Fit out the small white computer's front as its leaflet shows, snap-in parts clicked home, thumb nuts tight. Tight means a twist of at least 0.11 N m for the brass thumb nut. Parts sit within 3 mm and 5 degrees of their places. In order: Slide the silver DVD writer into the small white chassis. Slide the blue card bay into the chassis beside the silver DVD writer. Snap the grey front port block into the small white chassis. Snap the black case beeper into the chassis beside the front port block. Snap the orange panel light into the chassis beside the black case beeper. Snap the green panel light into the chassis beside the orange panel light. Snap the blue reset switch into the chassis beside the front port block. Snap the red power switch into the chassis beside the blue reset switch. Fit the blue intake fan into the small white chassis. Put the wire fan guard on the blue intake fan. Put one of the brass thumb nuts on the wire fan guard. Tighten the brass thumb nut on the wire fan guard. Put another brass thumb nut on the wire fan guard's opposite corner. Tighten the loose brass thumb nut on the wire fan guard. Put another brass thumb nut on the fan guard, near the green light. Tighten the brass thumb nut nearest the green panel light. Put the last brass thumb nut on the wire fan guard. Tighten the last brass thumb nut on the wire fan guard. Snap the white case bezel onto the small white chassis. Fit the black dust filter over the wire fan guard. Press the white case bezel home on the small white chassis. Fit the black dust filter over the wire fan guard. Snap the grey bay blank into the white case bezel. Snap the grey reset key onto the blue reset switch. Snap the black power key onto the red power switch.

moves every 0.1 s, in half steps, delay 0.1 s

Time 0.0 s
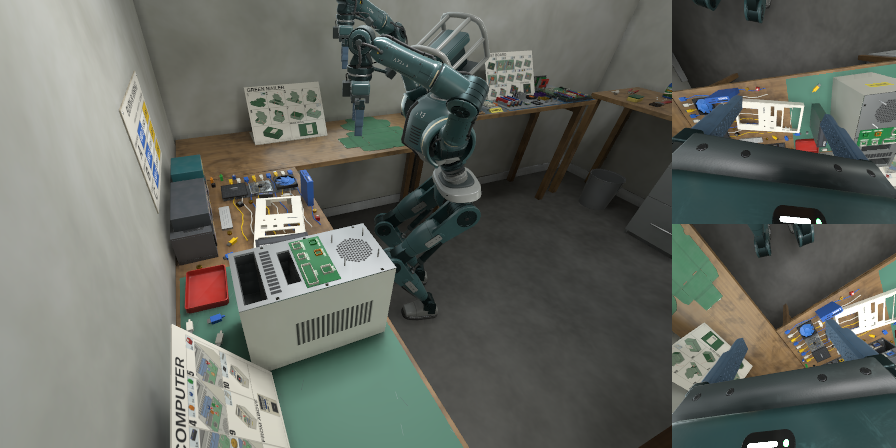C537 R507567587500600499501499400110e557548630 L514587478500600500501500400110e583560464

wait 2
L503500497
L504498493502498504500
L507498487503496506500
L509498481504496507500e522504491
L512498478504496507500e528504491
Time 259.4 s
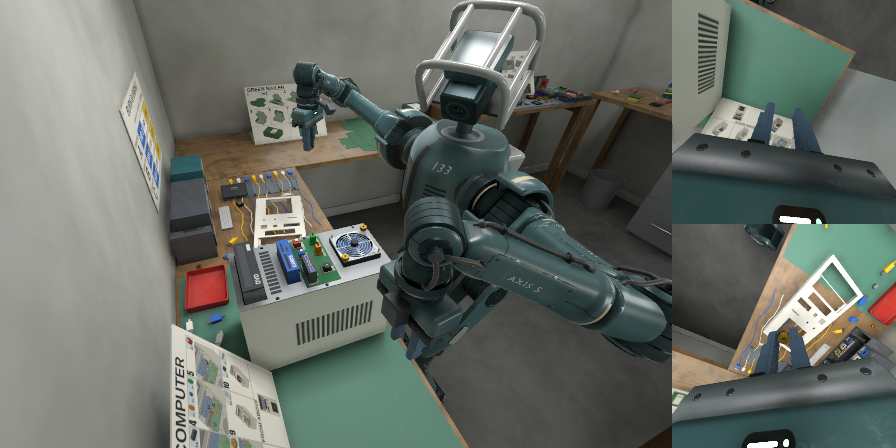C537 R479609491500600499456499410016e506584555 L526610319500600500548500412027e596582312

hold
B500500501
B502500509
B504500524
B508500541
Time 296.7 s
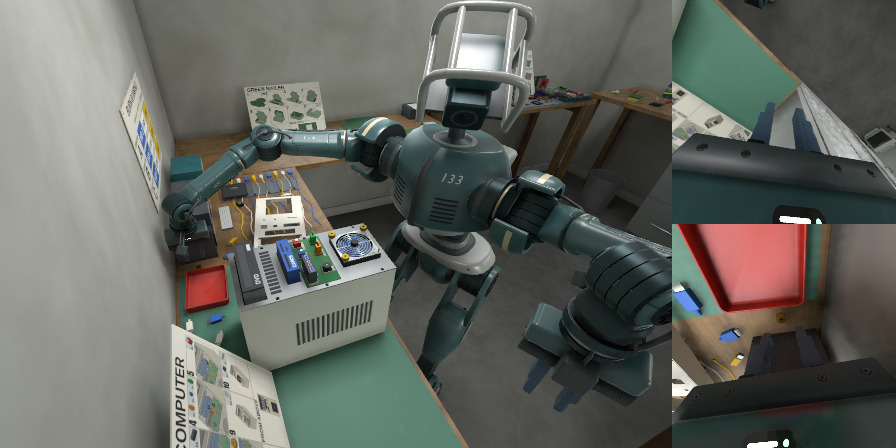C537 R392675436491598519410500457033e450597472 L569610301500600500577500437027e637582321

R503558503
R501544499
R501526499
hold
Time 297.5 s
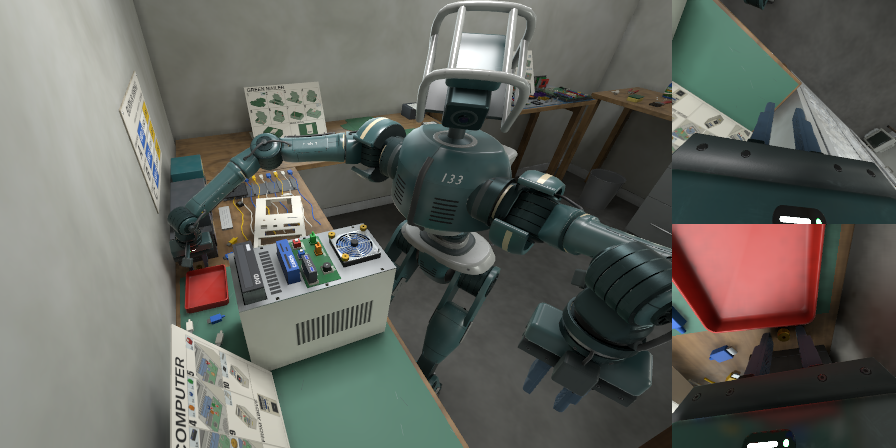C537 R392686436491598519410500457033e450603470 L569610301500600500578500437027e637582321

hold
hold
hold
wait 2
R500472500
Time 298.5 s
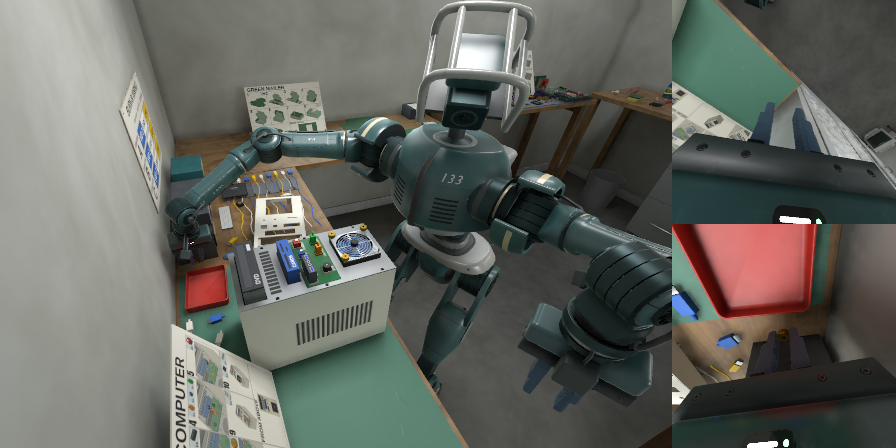C537 R393678436490598518411499455016e450598473 L569610301500600500577500437027e637582321

R566442477501454499500
R580438470501444499500
R585436467501442499500e511458541
R587436466499440499500
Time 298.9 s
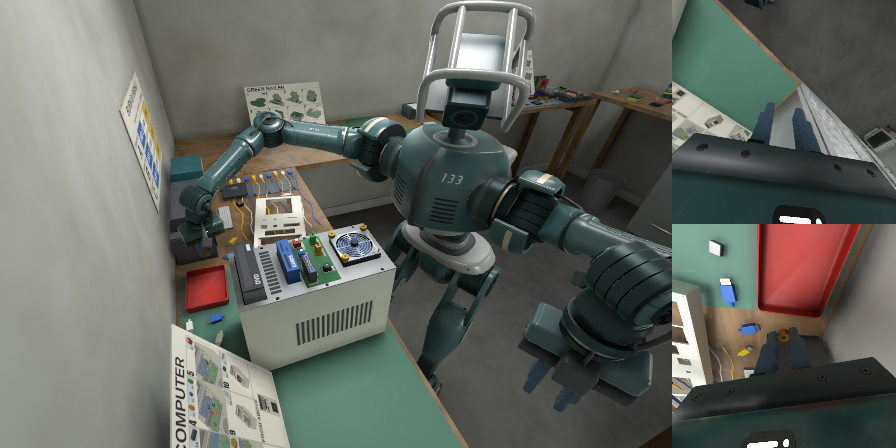C537 R405666431485598515427500431016e451590483 L569610301500600500578500437027e637582321

R587436466499440499500
R588436467501442499500
R589434466501442499500
R588434464501442499500
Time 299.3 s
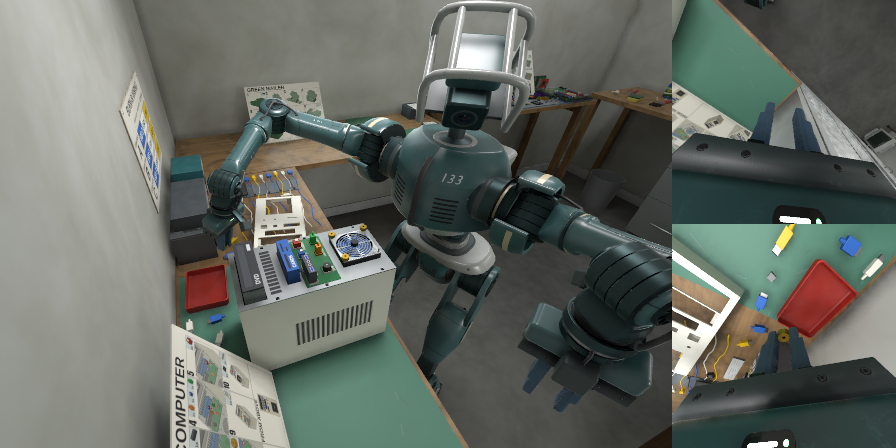C537 R423652424480598507462499408016e454583490 L569610301500600500578500437027e637582321

R588436464501442499500e509470503
R591436464501442499500e508468497
R591436464501442499500e508468491
R589436466500442497500e508468488
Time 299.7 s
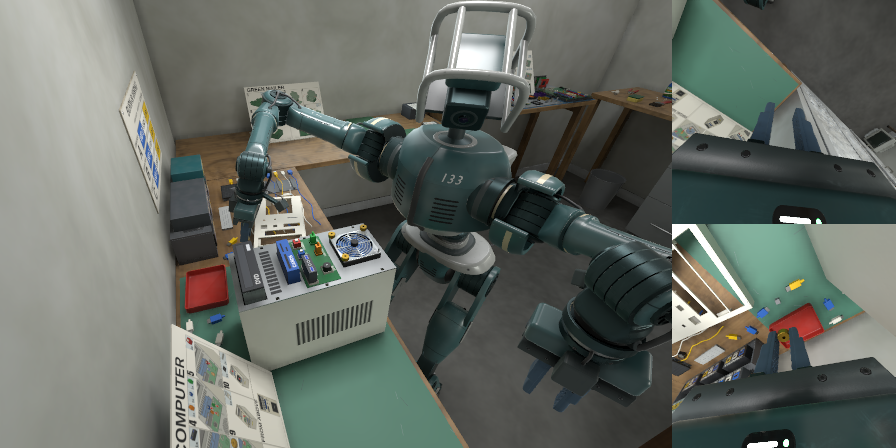C537 R442639417478598499503500400016e455577491 L569610301500600500577500437027e637582321

R589434466500440497500
R591434464500440500500
R591436464500442500500
R587440466500440500500
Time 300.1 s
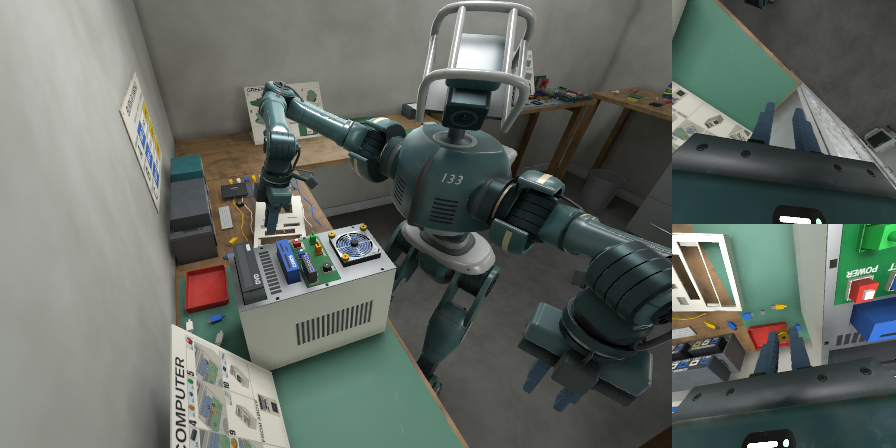C537 R460625410481598490544500410016e457571488 L569610301500600500577500437027e637582321

R584446469501438499500
R590458469500444497500e511468461
R598472466500452497500e514464453
R606486462500452500500
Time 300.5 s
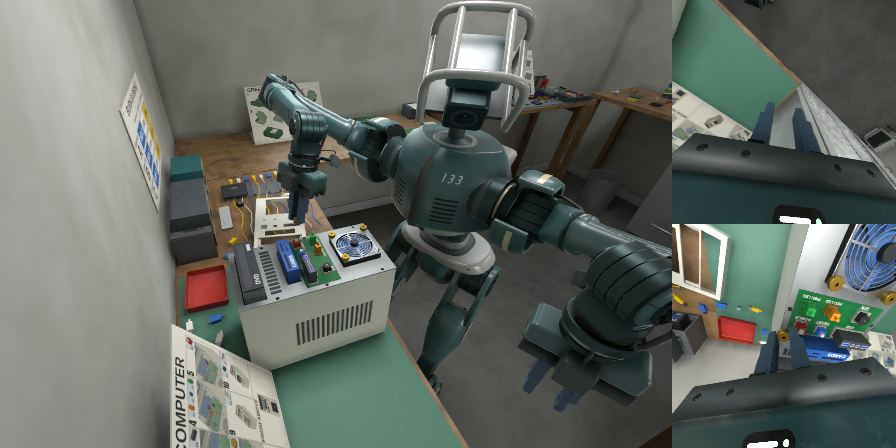C537 R479614403487598483577500436016e459564481 L569610301500600500578500437027e637582321

R608498461500446500500
R610504461499442499500
R610508461500440497500e519484422
R610508461500442497500
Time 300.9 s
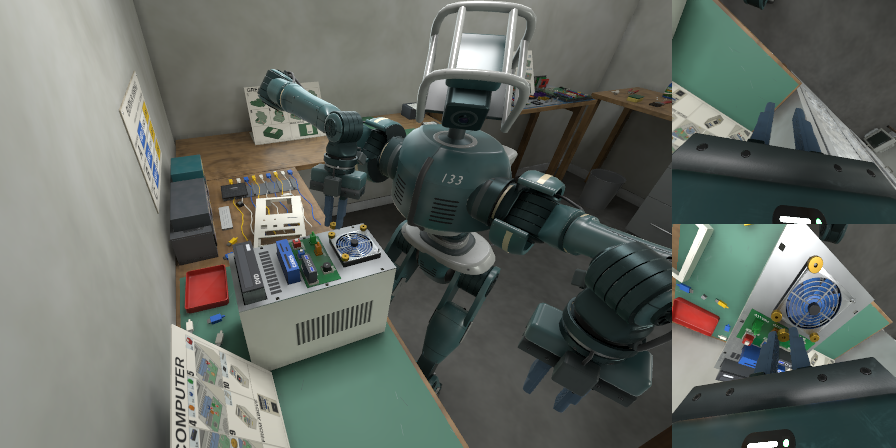C537 R501612395493598480595500469016e462559467 L569610301500600500578500437027e637582321

R602510464499446499500
R577516473499460499500
R545520484500476500500
R520516494500490500500
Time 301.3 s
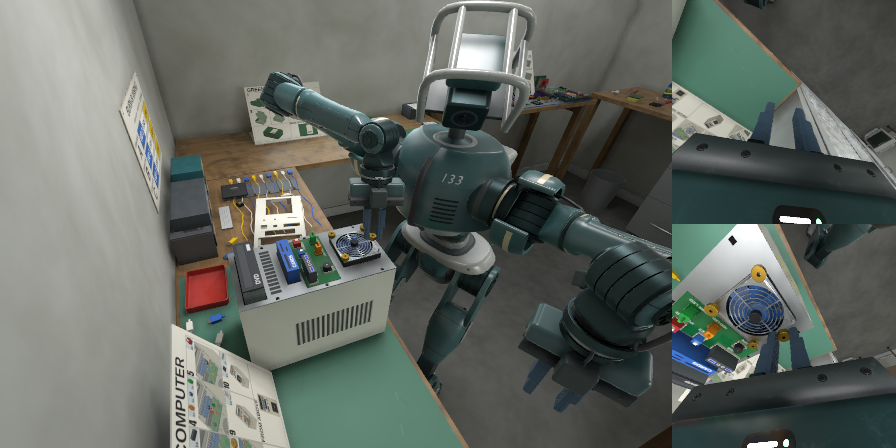C537 R521615388501598479600500506016e467558451 L569610301500600500578500437027e637582321

hold
R500502500
hold
hold
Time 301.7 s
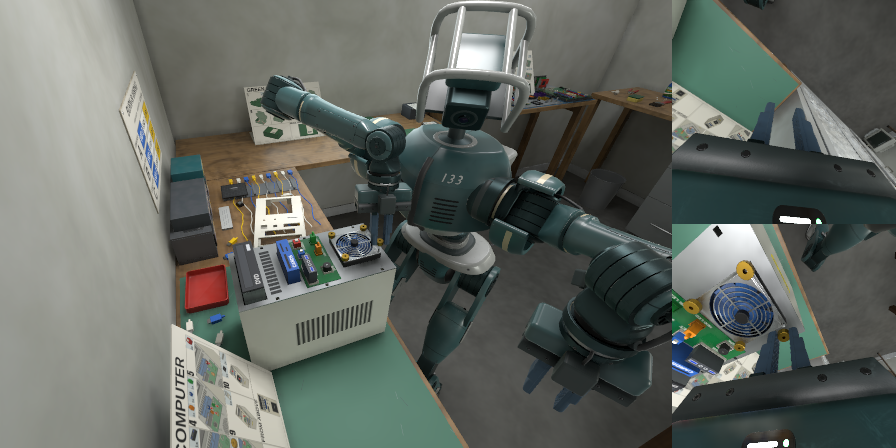C537 R524617387502598479599500511016e467558448 L569610301500600500577500437027e637582321

R499510499
R497520500
R497526500
R499520499499500499500e497504500
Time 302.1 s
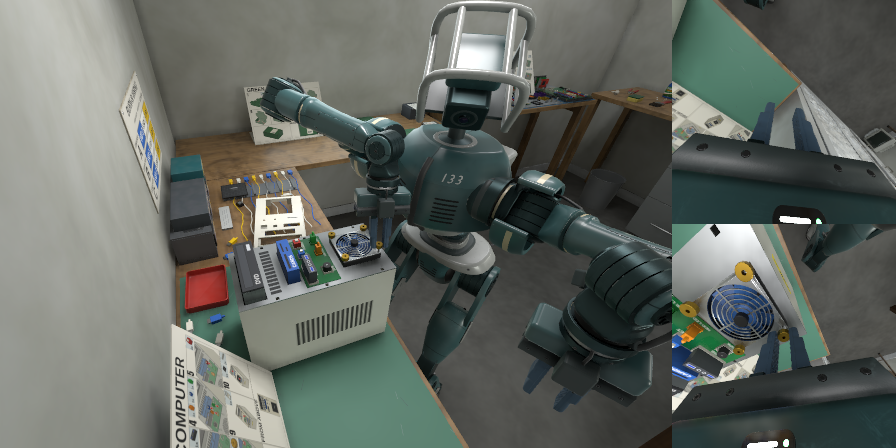C537 R524619387502598479599500511016e467559447 L569610301500600500577500437027e637582321

R500516500
hold
hold
R500506500
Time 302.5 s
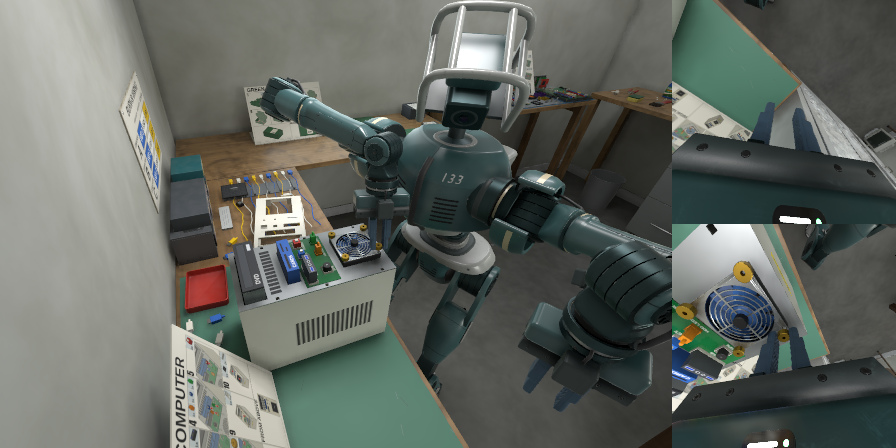C537 R523620386503597478599500510016e466559448 L569610301500600500578500437027e637582321

R499500501500500500500
hold
hold
R500500500
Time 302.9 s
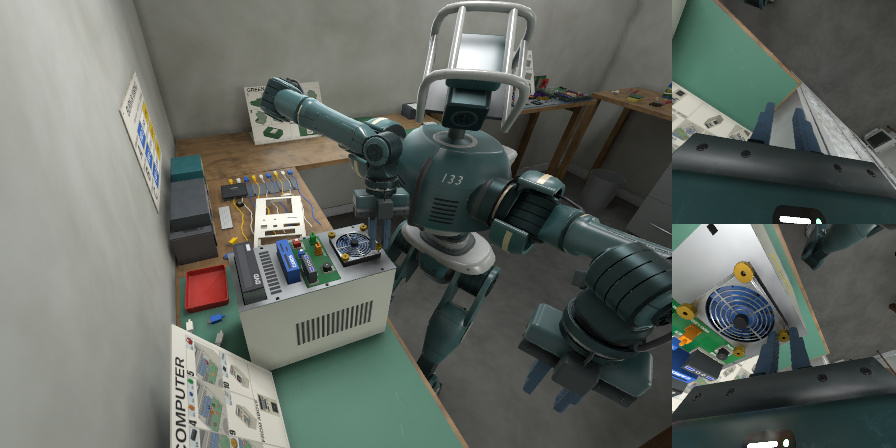C537 R523620386503597477599499510016e466559448 L569610301500600500578500437027e637582321

hold
hold
R500502500
R500504500
R500506500
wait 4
R501506499
hold
R499506499
hold
R497506500
R499506501
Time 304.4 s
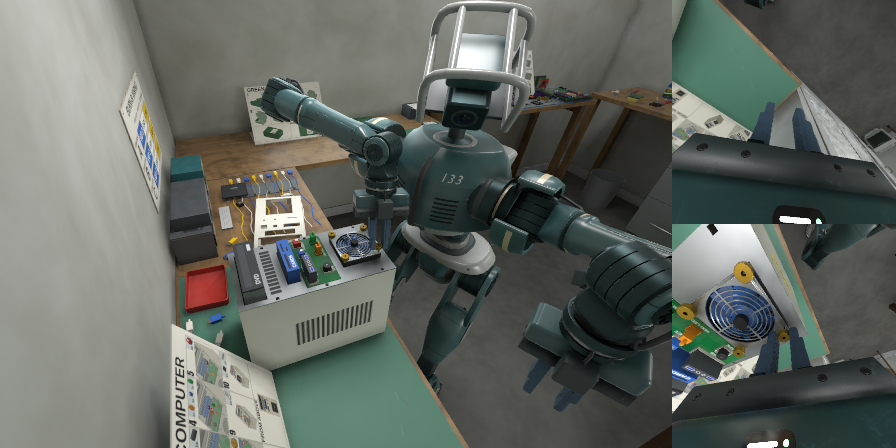C537 R523620386503597477599499511016e466559448 L569610301500600500578500437027e637582321

hold
R499506504
R500506503
hold
R503506503
hold
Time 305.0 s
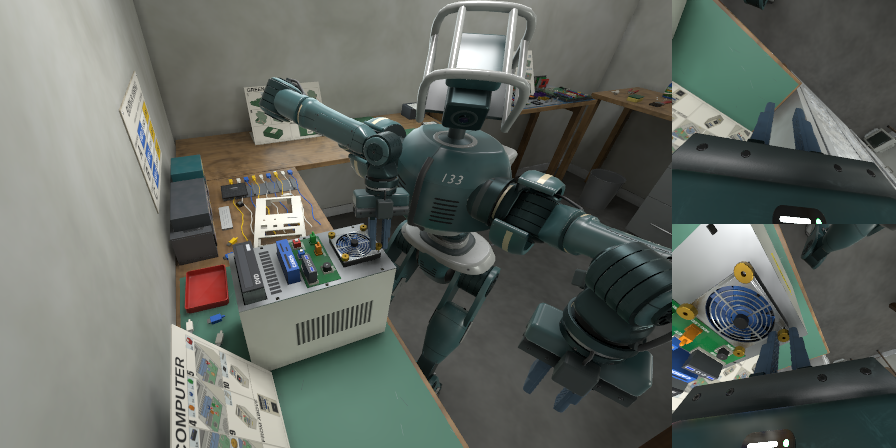C537 R523620386503597477599500510016e466559448 L569610301500600500578500437027e637582321

R504506501
R504506498
hold
R503504497
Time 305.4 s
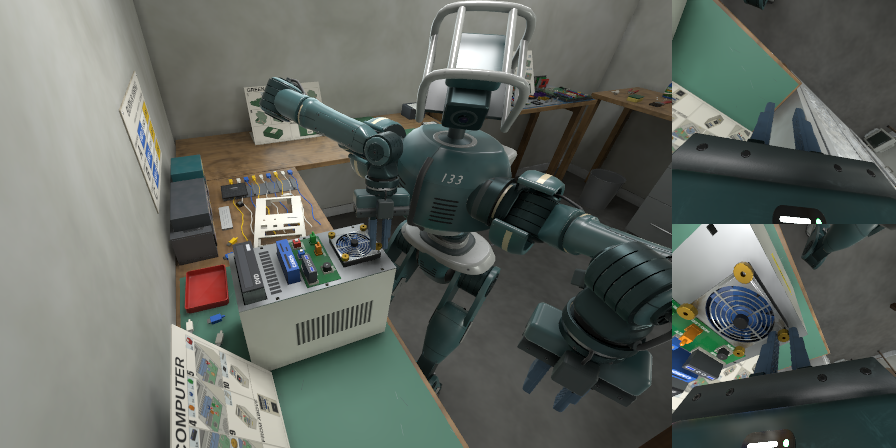C537 R523620386502597477599500510016e466559448 L569610301500600500577500437027e637582321

R501506496
R500506494
R498504496
R494504497
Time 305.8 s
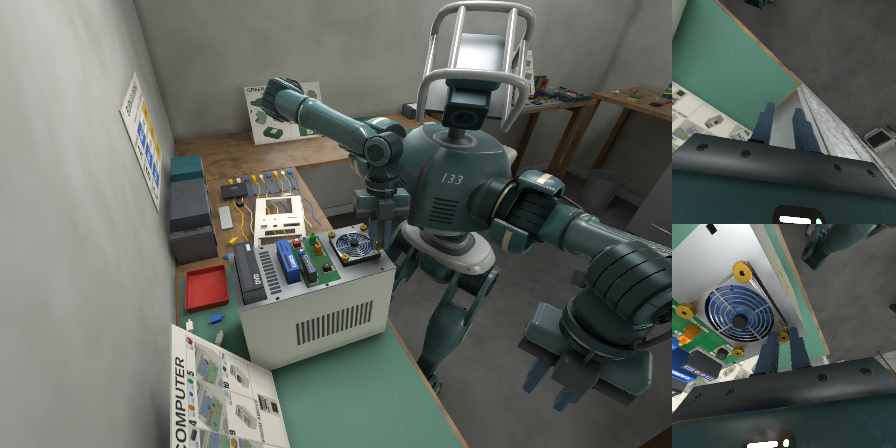C537 R524620386503597478599500511016e466559448 L569610301500600500577500437027e637582321

R494506497
R493506499
R494506503
R493506504
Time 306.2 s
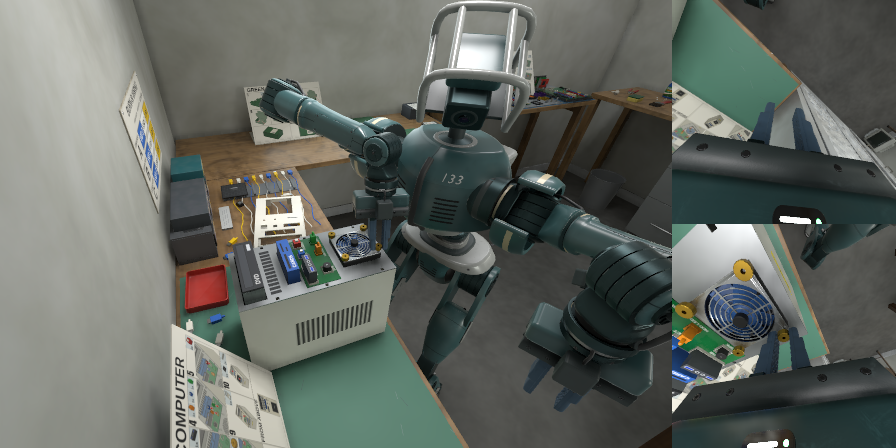C537 R523620386503597477599499511016e466560448 L569610301500600500578500437027e637582321

R495506506
R496506510
R499506510
hold
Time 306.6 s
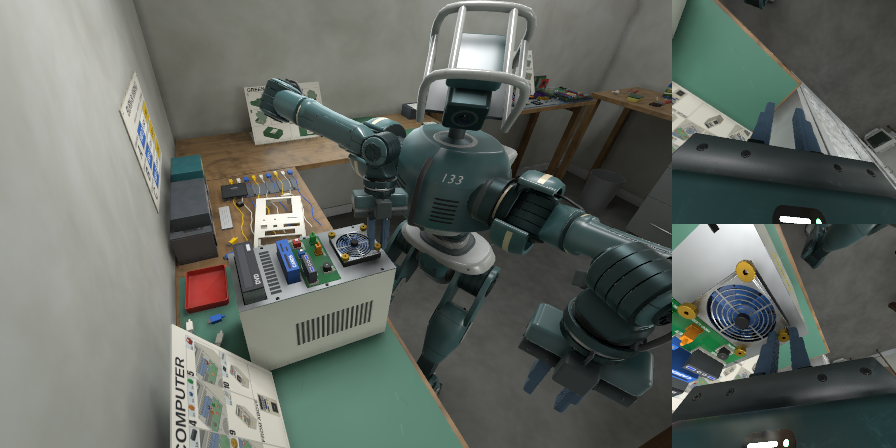C537 R523620386503597477599499510016e465560449 L569610301500600500578500437027e637582321

R503506506
R506506505
R507506504
R509506503
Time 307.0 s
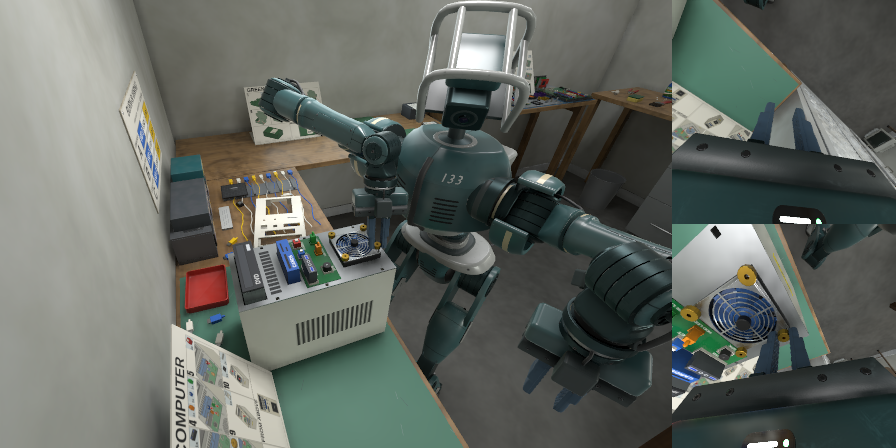C537 R523620387502597477599500510016e466560449 L569610301500600500577500437027e637582321

R510506501
R507506498
R506506497
R507506496
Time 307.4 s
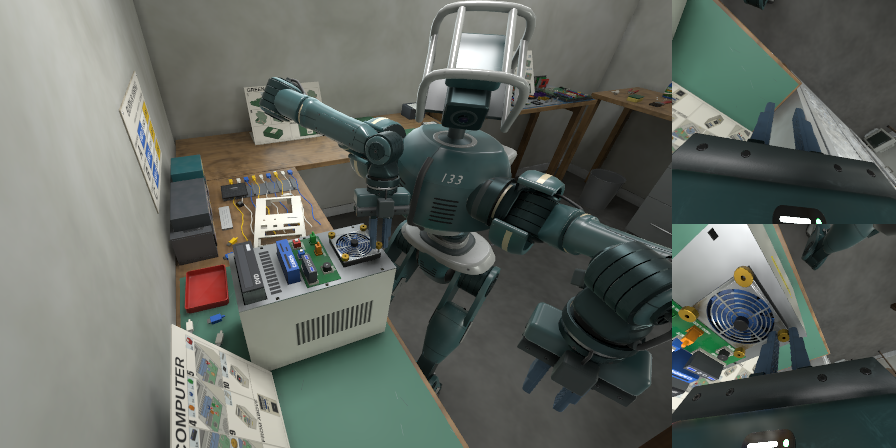C537 R524620387502597477599500510016e466559448 L569610301500600500577500437027e637582321

R507506493
R505506491
R503504491
R498504493
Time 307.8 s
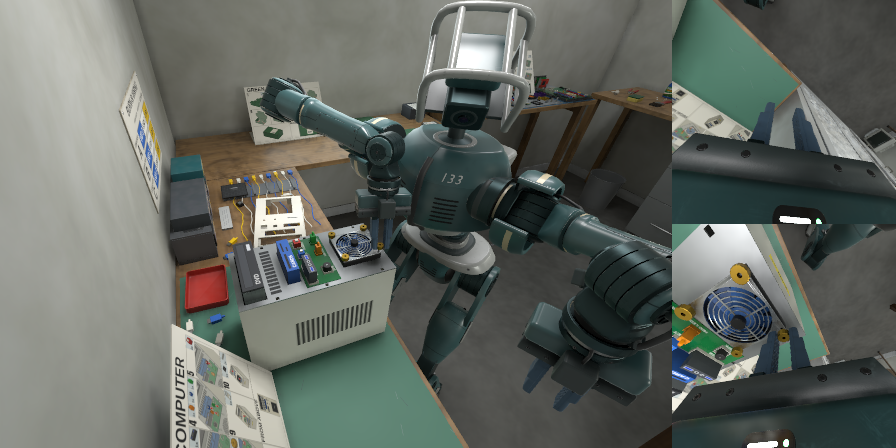C537 R524620387502597478599500510016e467559447 L569610301500600500578500437027e637582321

hold
R494506497
R493506496
R490506496
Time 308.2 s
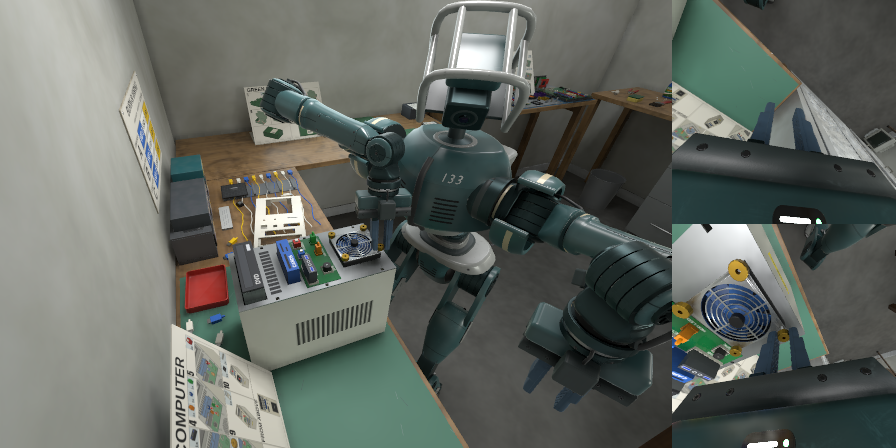C537 R524620386503597478599499511016e467560447 L569610301500600500578500437027e637582321

R489506498
R490506499
R492506500
R493506502
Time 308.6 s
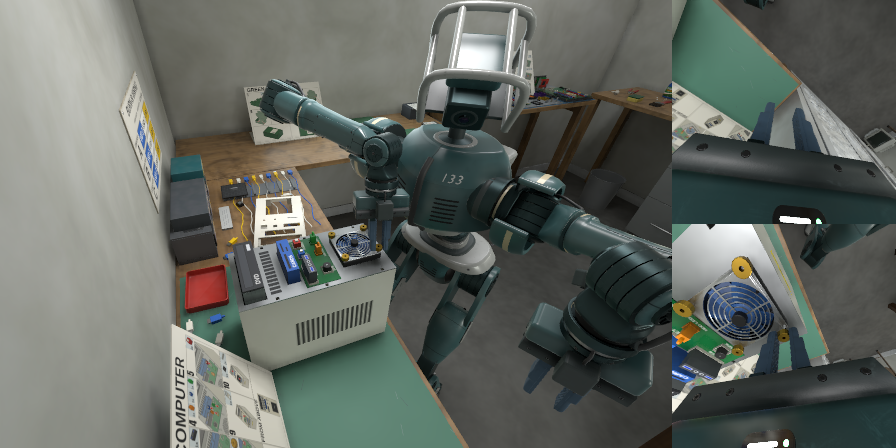C537 R523620385503597477599499511016e466560448 L569610301500600500578500437027e637582321

R492506503
R493506504
R495506506
R501502501
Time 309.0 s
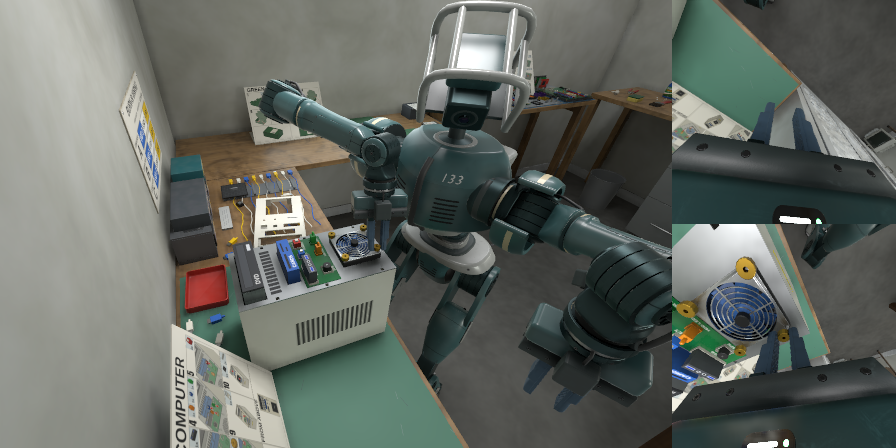C537 R522620386503597477599499510016e465561448 L569610301500600500577500437027e637582321

R501502499
R501504499
R501506499
R500506500
R500508500
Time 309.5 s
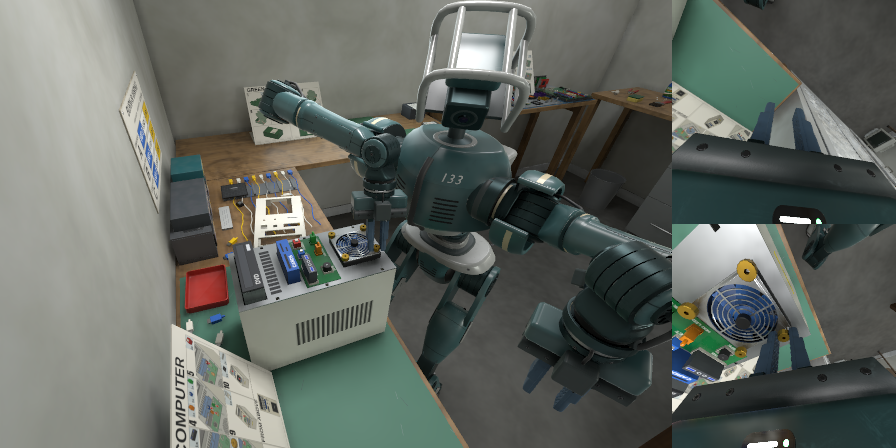C537 R522621386503597477599500510016e466561448 L569610301500600500577500437027e637582321

hold
hold
R500506500
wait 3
R501506501
R501506499
R499506499
R497506500
R499506501
hold
R497506503
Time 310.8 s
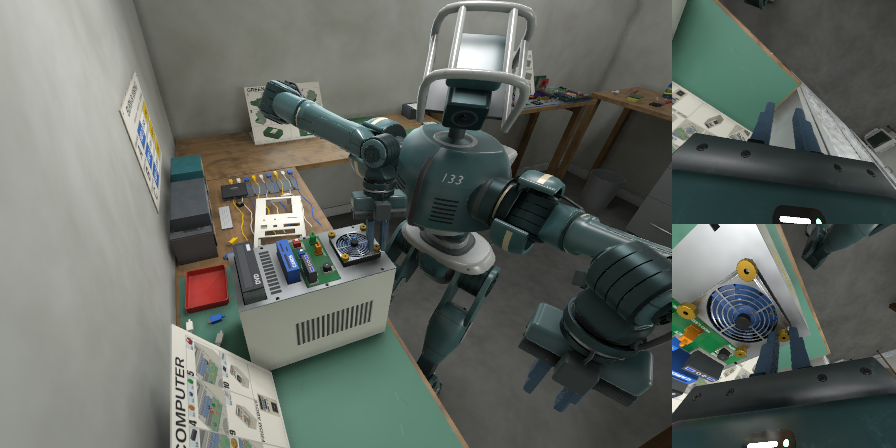C537 R522621386503597477599499510016e465561448 L569610301500600500578500437027e637582321

R499506504
R502506504
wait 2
R503506503
R504506501
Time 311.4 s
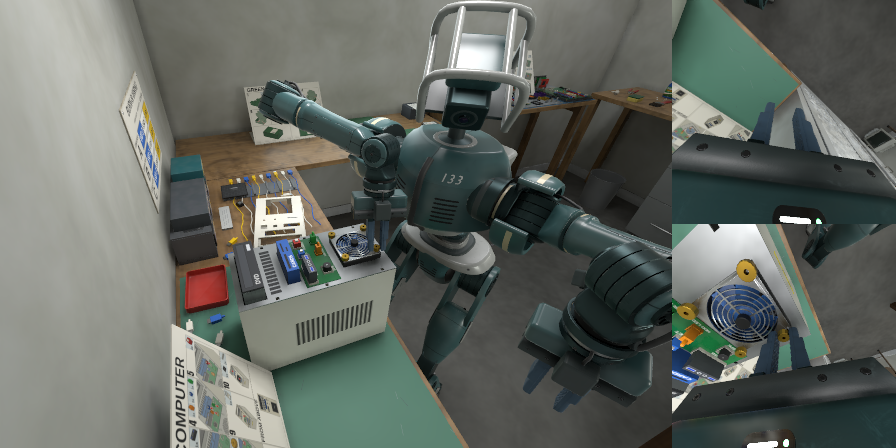C537 R522621386503597477599500510016e465561448 L569610301500600500577500437027e637582321

hold
R504506498
R503506497
hold
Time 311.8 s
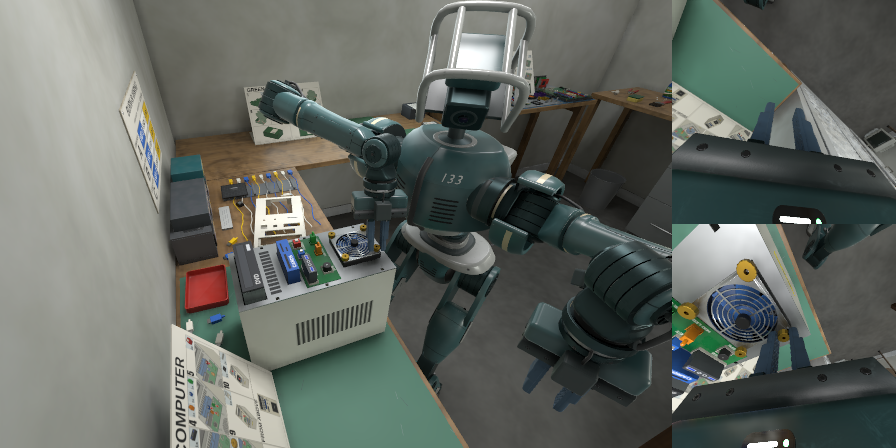C537 R522621386502597477599500510016e466561448 L569610301500600500577500437027e637582321

R501506496
R500504494
R498506496
R497506497
R496504499
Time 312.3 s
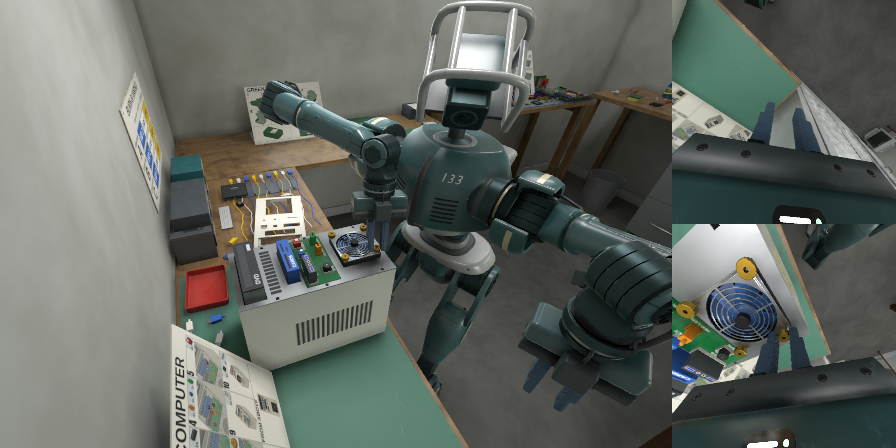C537 R522621386503597478599499511016e465561447 L569610301500600500578500437027e637582321

R493506502500500500500
R494506503
R495506506
R495506509
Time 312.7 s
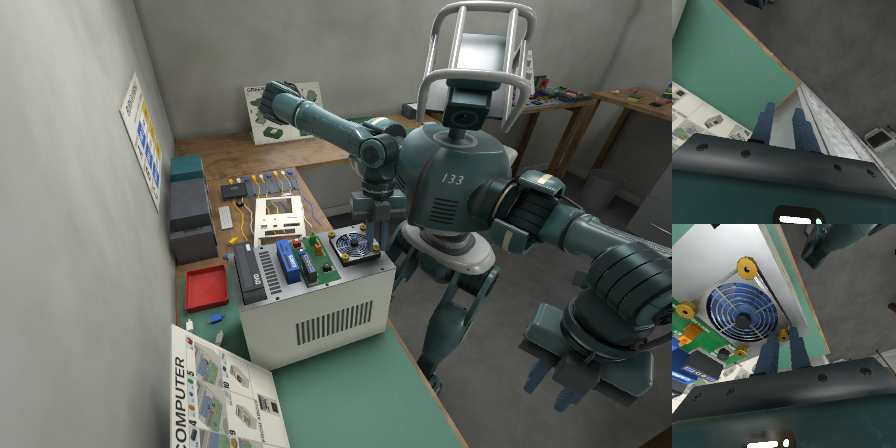C537 R522621386504597477599499511016e465562448 L569610301500600500578500437027e637582321

hold
R499506510
R502506507
R504506507
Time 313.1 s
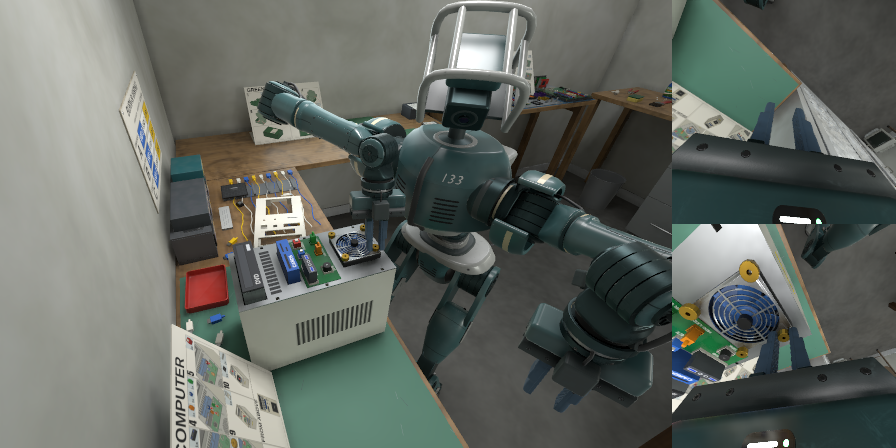C537 R522621386503597477599499510016e465561449 L569610301500600500578500437027e637582321

hold
R507506504
R508506500
R510506498
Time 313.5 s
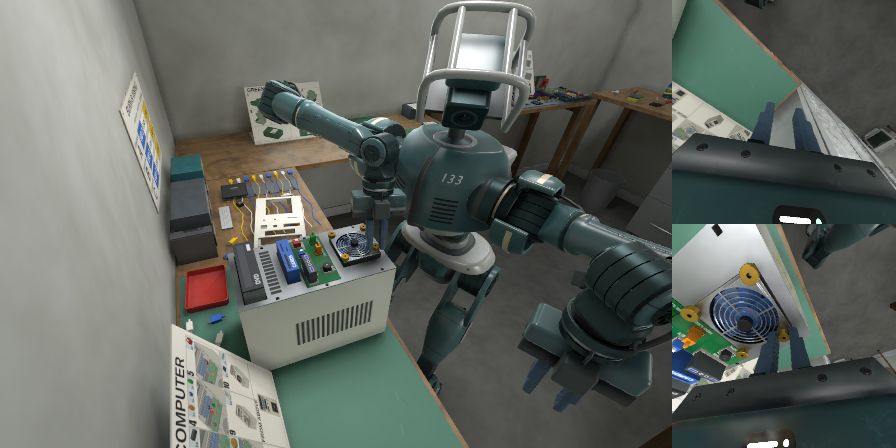C537 R522621387503597477599500510016e465561449 L569610301500600500577500437027e637582321

R510506498
R511504497
R511504494
R510504493
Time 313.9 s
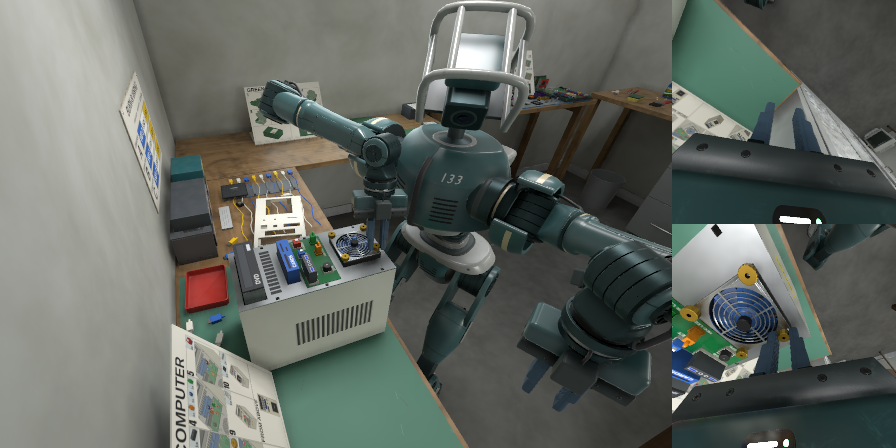C537 R522621387502597478599501510016e466561448 L569610301500600500577500437027e636582321

R505504494
R503504494498500496500
R500504497
R497504500
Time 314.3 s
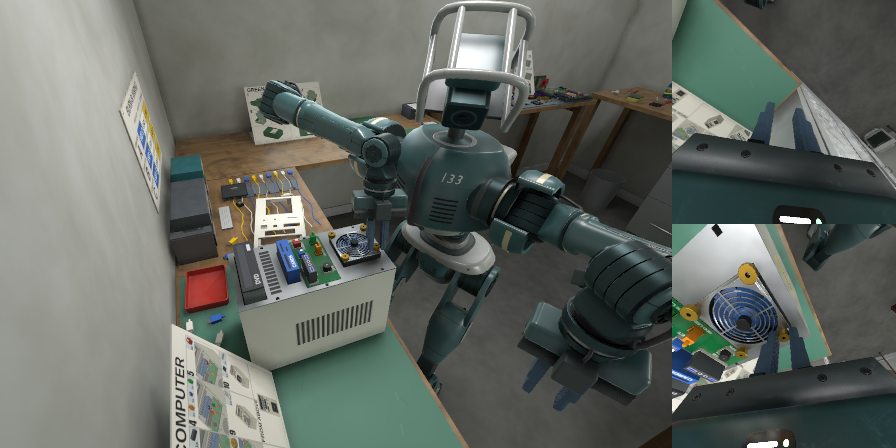C537 R522621387502598478599500510016e465561448 L569610301500600500578500437027e637582321

R496506502
hold
R497504503
hold
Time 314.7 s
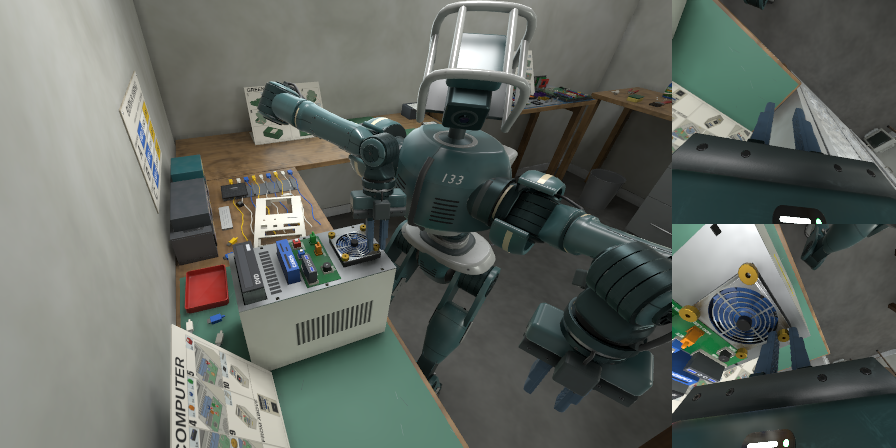C537 R522621387504597477599499510016e465562449 L569610301500600500578500437027e637582321

R497506503
R499506501
R497506500
R497506497
hold
R496506496
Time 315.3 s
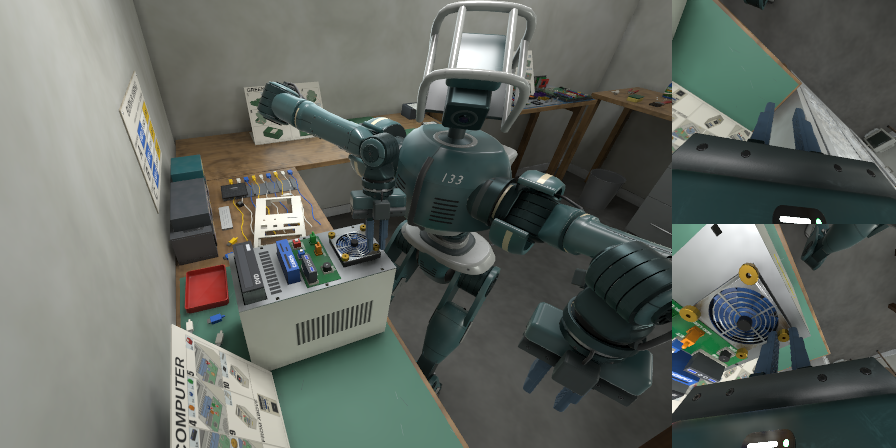C537 R522621387504597478599499510016e465562449 L569610301500600500577500437027e637582321

R496506493
R494506492
R493504493
R493506493
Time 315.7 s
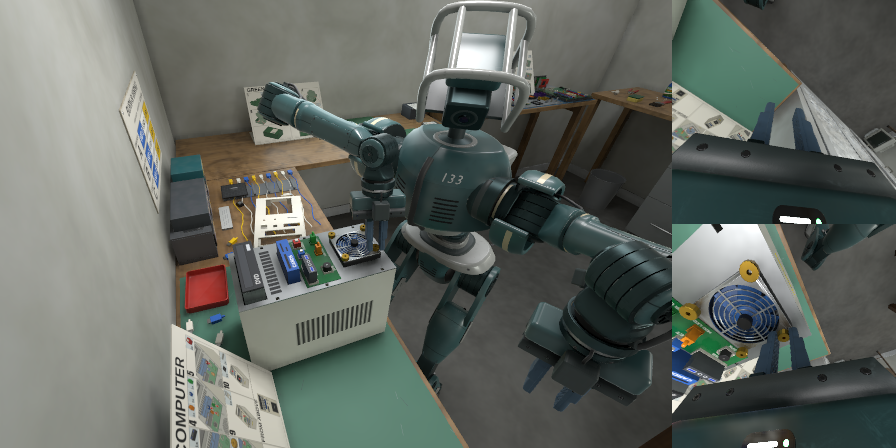C537 R522621386504597478599499511016e465562448 L569610301500600500577500437027e637582321

R497504497
R501504501
hold
R501506501500498500500
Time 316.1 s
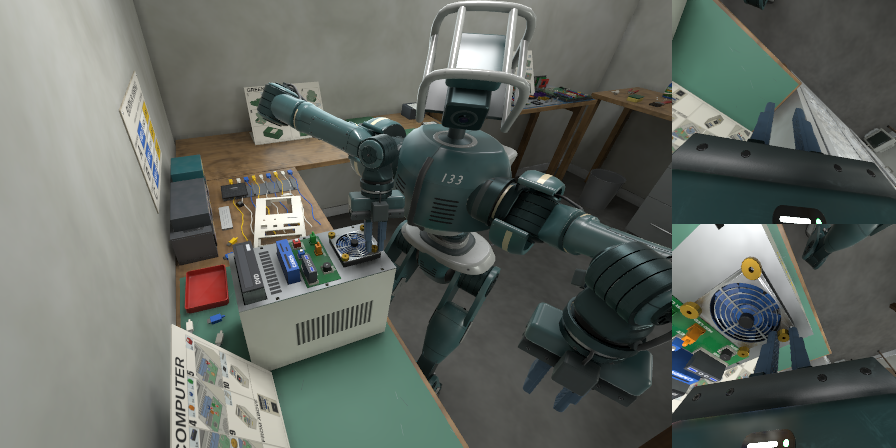C537 R521621386503597478599499510016e464562448 L569610301500600500578500437027e637582321

hold
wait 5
R499506501
hold
R497504503
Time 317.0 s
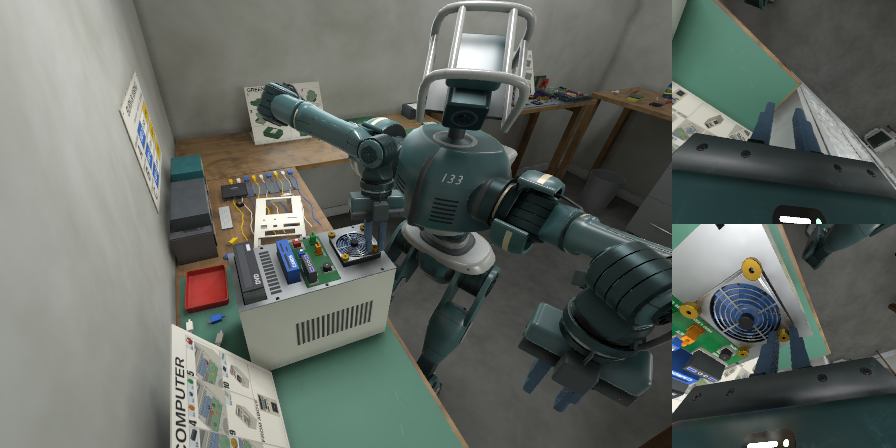C537 R521621386504597477599499511016e464562449 L569610301500600500578500437027e637582321

R497504503
R497506503
R497504503
hold
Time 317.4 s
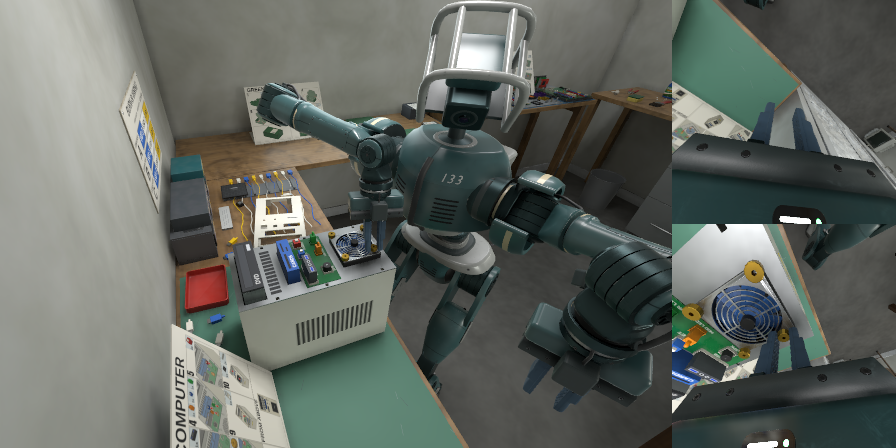C537 R521621386504597477599499511016e464563449 L569610301500600500578500437027e637582321

R499506501
hold
R500504503
R499506504
R502506504
R503504503
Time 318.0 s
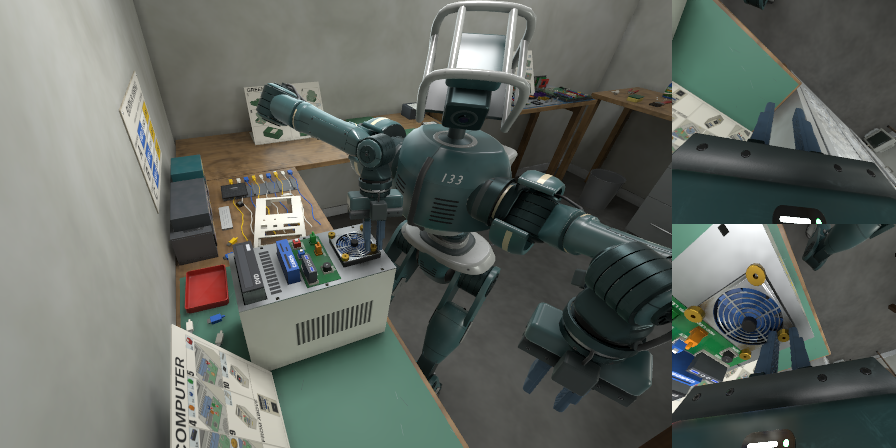C537 R521621387504597477599499511016e464563450 L569610301500600500577500437027e637582321

hold
hold
hold
R501506501501500501500
R503508500504500501500
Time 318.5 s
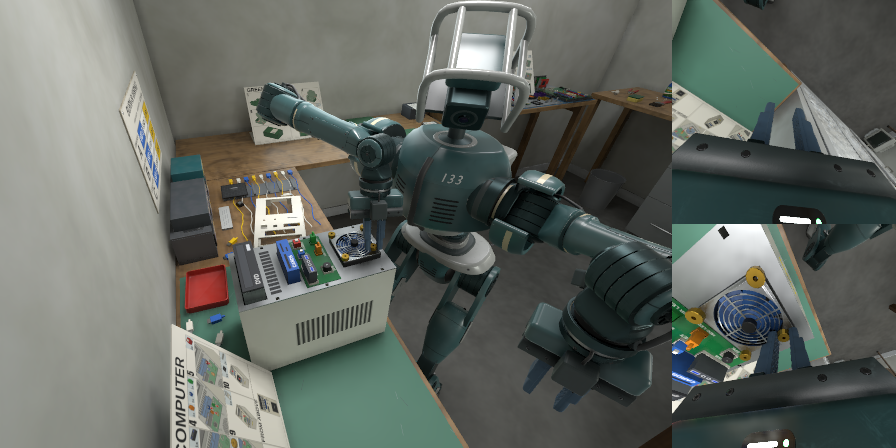C537 R521621387503597477599499511016e464563450 L569610301500600500577500437027e637582321

hold
hold
R500500500500500500500
hold
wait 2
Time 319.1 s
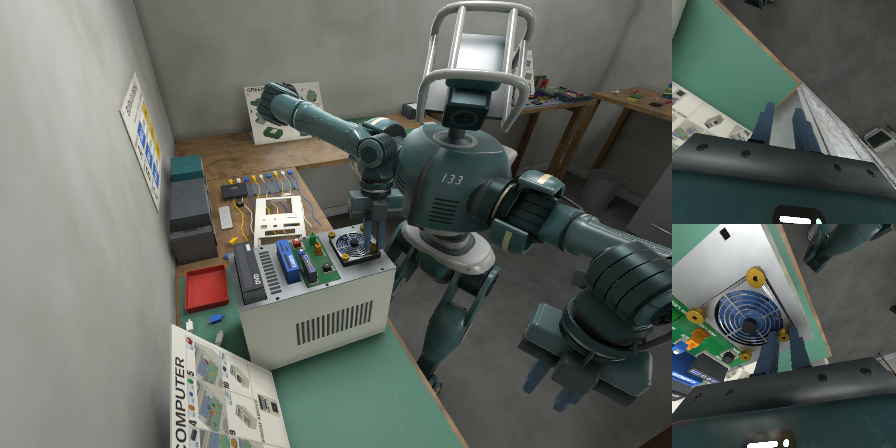C537 R521621388503598479599500511016e464562449 L569610301500600500578500437027e637582321

R501500499500500500510
R501500499500500500508
hold
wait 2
R500504500507500501500
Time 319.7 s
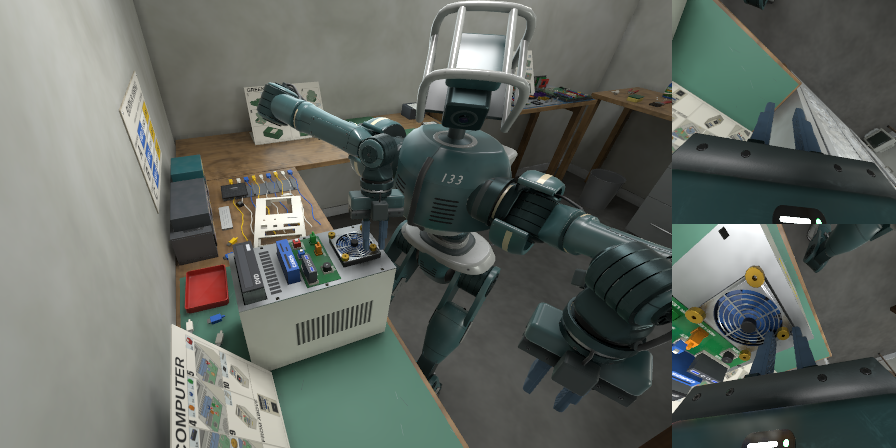C537 R521621387503598479599500511024e464562449 L569610301500600500578500437027e637582321

R500508500514500502500
R501510501523500502500
R501512501526500502500
R500512503523500502500
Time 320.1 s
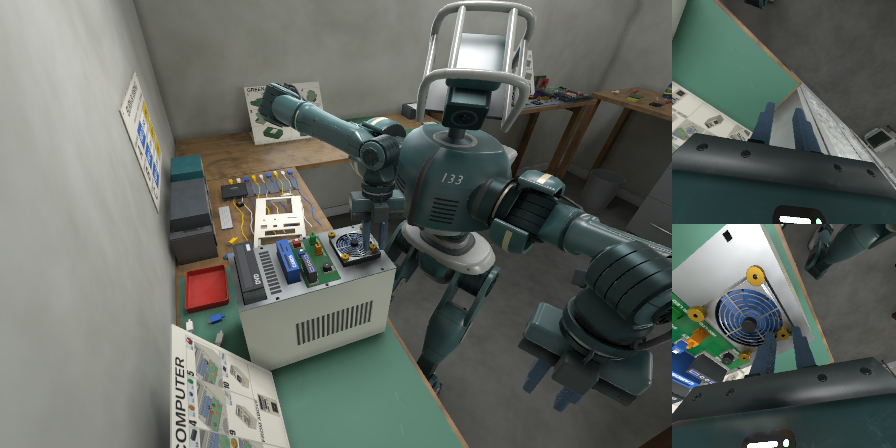C537 R521621387502599487599500511023e466562445 L569610301500600500577500437027e637582321

R500512503516500504488
R500512503510500504500
hold
hold
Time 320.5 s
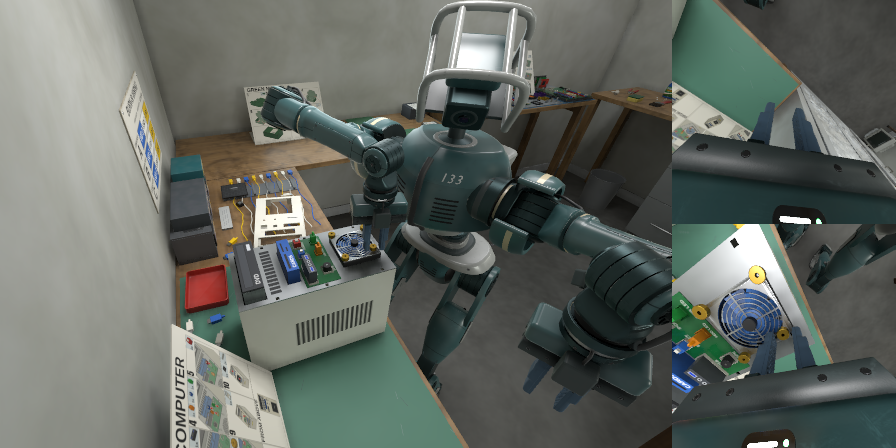C537 R521621388500600499599500510023e468562441 L569610301500600500577500437027e637582321

hold
hold
hold
R496512502501500501500
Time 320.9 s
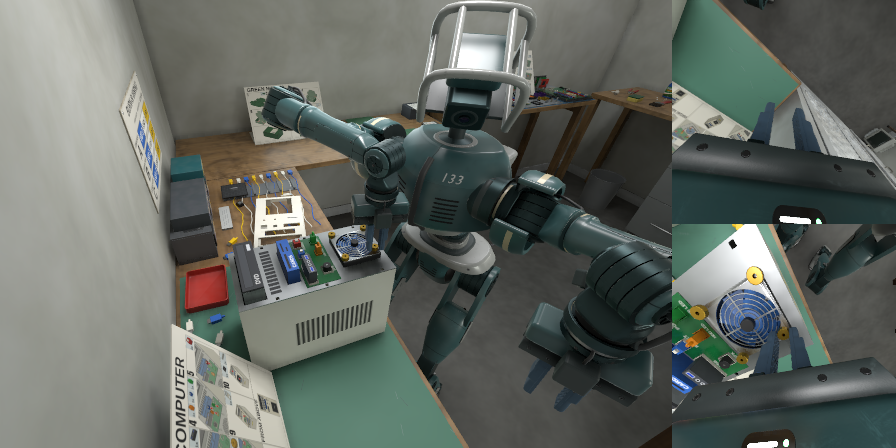C537 R522621388501600499599499511016e468562440 L569610301500600500578500437027e637582321

R496512502501500501493
hold
R496512502501500501504
R496512502501502501500
R496514502501536501500
R496514502501580501500e513474507
R494514500501608501500e520464511
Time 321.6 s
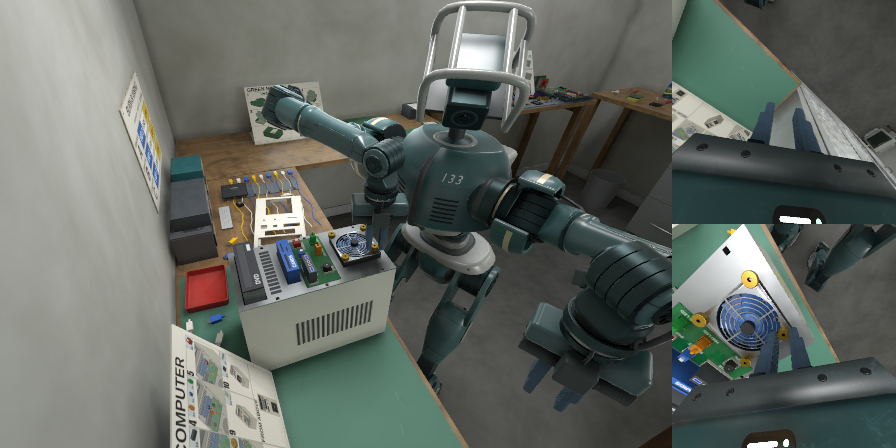C537 R522621388501600499600499494016e468562441 L569610301500600500577500437027e637582321

R496514499501614501500e523464511
R496514499501616501500e524466509
R494514497501616501500e526464508
R494514497501616501500e529462508
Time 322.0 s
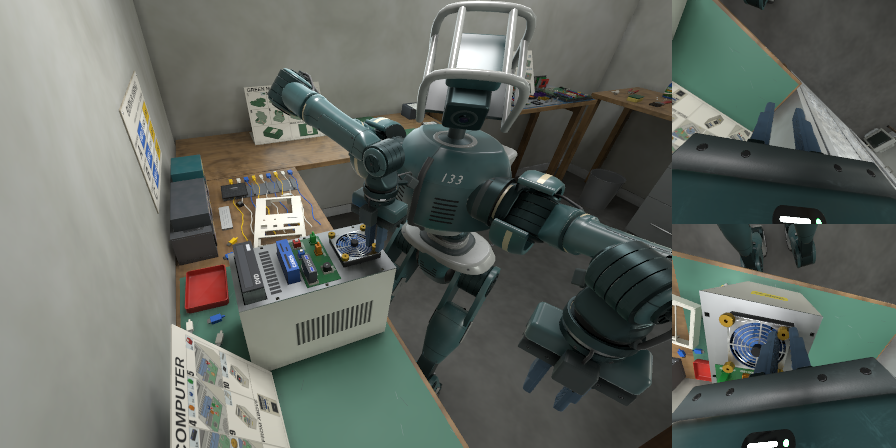C537 R522621388501600499565499424016e473554444 L569610301500600500577500437027e637582321

R494514497503616500500e531464507
R496514496501616501500e536464509
R496514493501616501500e540462507
R494514492500618503500e544460506
